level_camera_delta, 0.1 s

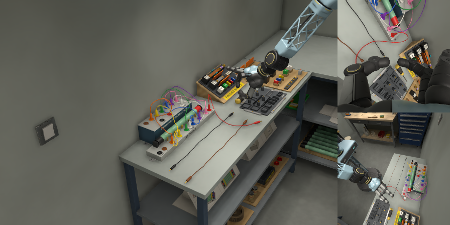R 298 913 1663, -54 73 41, -17 -58 80, 17, tips 0 -22 158, 30 123 159, 0 19 160, -30 124 157. Base. Camera 1099, -4 52 85, 100 7 0

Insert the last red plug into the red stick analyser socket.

R531501472496486478501t500500500i500503498m500500500r500500500 B500500500
